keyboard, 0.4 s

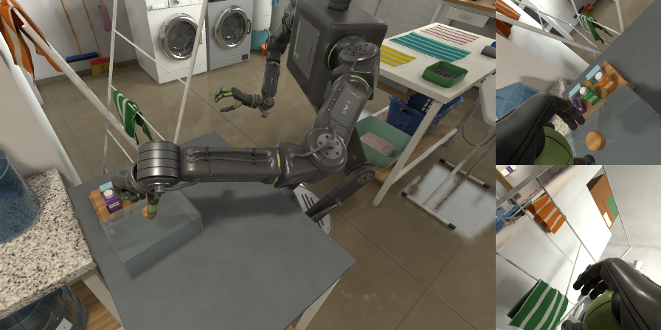R -85 676 1080, -89 42 -18, -41 -91 -8, 45, tips 15 17 125, 21 77 125, 4 77 125, -12 77 122, -28 79 110. L -201 502 377, -13 99 -11, 64 0 -77, 44, tips 15 -17 124, 24 -76 125, 7 -76 126, -10 -40 66, -21 -39 60. Base. Camera 1495, 4 70 72, 100 -6 0

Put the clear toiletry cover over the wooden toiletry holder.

R> x1 L> d2 f16 w4 i1 q1 l2 z2
